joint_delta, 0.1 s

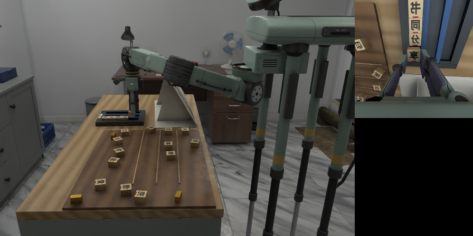R joints -39 110 87 99 73 95 -62, 716 -85 70, 0 10 -99, 4 -99 -10, 29. Torso joints 610. Base. Camera 519 1206 508, 0 -94 -35, -100 0 0

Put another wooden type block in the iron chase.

R500498502501502498499492 B500500500
